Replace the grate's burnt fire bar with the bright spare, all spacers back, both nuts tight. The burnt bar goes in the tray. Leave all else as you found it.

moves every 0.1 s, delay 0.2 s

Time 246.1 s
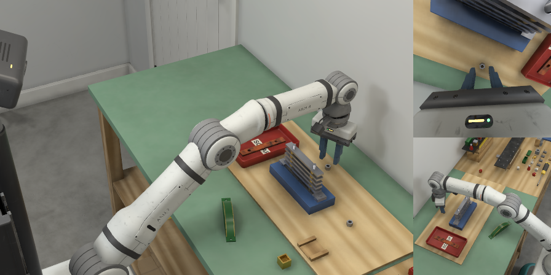C538 R582775584500600500418500557031e504723535

hold
R500499500500499500500
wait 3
R499504500
R499508500
R499512500
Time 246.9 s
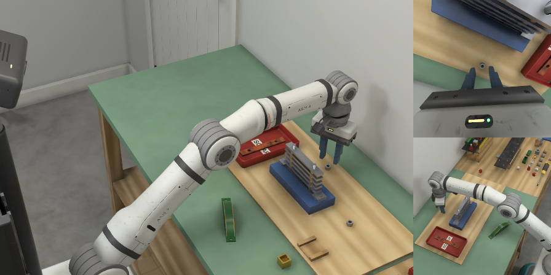C538 R582775584500600500418500557031e504723535

R500514500501499500500
R500512500
R500508500
hold
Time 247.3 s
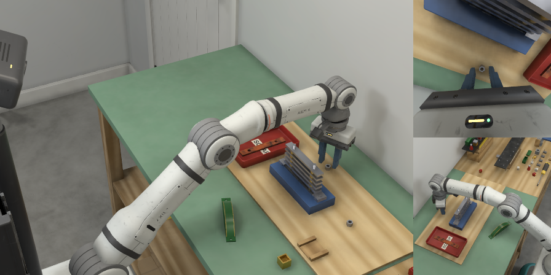C538 R582780584500600500417500556031e503723534

hold
R500500500
R500500500500500500469
hold
hold
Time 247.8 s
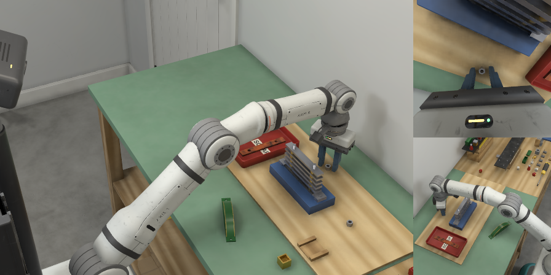C538 R582782584500600500417500556031e503723534

hold
hold
hold
hold
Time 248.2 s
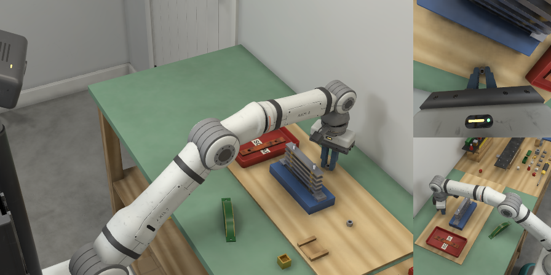C538 R582782584500600500417499556014e503723534

hold
R500494499
R499487499500498500500
R495480498500488500500
R491475497500475500500
R485470495500461500500
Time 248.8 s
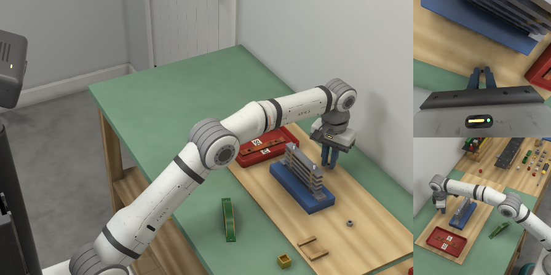C538 R582780584500600500417499555013e503722534

R482467493500451500500
R480467492500445500500
R480468492500443500500
R479469493500443500500
